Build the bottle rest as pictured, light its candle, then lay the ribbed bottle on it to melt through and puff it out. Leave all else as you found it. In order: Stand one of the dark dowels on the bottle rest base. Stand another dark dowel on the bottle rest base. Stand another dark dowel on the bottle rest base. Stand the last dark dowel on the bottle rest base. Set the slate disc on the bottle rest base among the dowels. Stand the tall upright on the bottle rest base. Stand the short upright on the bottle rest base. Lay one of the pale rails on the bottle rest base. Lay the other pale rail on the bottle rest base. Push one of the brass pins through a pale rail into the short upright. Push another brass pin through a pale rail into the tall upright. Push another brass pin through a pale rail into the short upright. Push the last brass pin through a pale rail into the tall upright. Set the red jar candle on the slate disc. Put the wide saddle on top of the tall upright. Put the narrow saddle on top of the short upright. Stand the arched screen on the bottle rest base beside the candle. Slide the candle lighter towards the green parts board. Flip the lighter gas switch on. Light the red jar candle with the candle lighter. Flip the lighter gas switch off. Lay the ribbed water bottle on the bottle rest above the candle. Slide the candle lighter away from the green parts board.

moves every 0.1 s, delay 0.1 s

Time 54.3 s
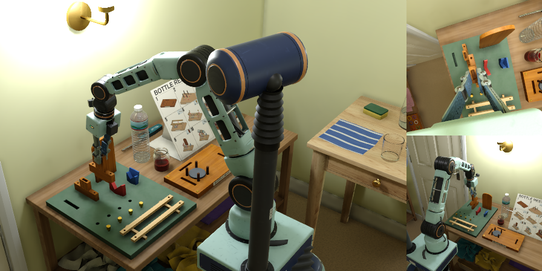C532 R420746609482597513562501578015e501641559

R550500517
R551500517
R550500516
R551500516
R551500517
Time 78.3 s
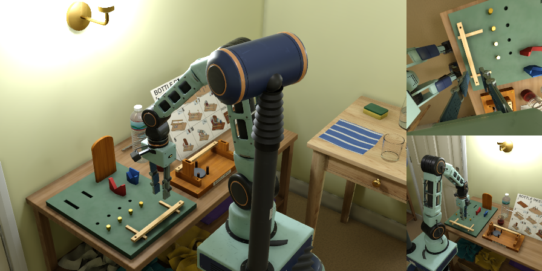C532 R464765578500600501422500562032e519633548

R495532487
R498523495
R499512499
hold
hold
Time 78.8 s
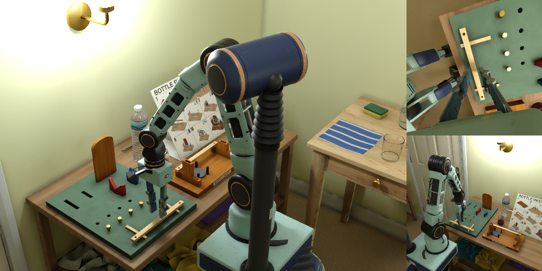C532 R463775574500600500422500562032e512636554

hold
hold
R500505500
R501509500
R500514500
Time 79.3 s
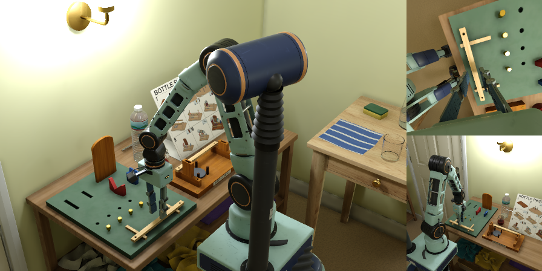C532 R463777575500600500422500562032e511636555

R500517500
R500514500
R500508500
R500504500
hold
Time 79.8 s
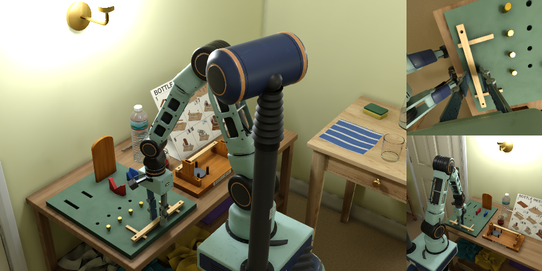C532 R463783575500600500422500562032e507639559

hold
R500499500501500501468
hold
R500500500500500500500
hold
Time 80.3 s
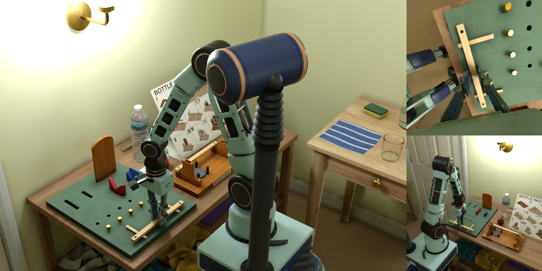C532 R463783574499600500422499562016e507639558

hold
hold
R500499501
R500493501
R501484501
